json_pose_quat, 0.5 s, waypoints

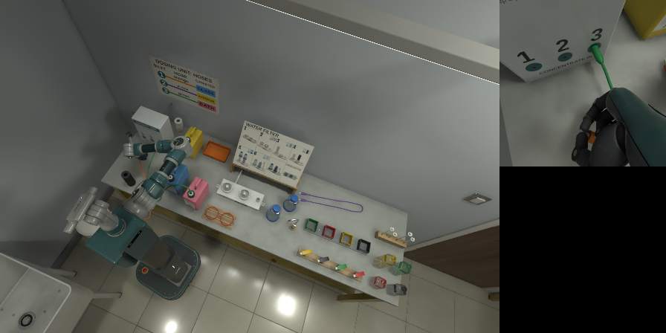R 435 -443 78, 58 12 -80, -50 -72 -47, 0, tips 18 38 106, 19 53 107, 6 45 62, -10 43 56, -22 41 51. Base. Camera -491 28 1631, 15 -44 -88, -87 -48 9
{"arm": {"position": [0.435, -0.443, 0.078], "rotation": [0.168, -0.890, 0.331, -0.263], "gripper": 0.000, "thumb": [0.018, 0.038, 0.106], "index": [0.019, 0.053, 0.107], "middle": [0.006, 0.045, 0.062], "ring": [-0.010, 0.043, 0.056], "little": [-0.022, 0.041, 0.051]}, "base": [0.000, 0.000, 0.000]}

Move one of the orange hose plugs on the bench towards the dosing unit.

{"arm": {"position": [0.455, -0.445, 0.011], "rotation": [0.078, -0.936, 0.296, -0.173], "thumb": [0.019, 0.043, 0.104], "index": [0.021, 0.047, 0.103], "little": [-0.021, 0.041, 0.051]}}
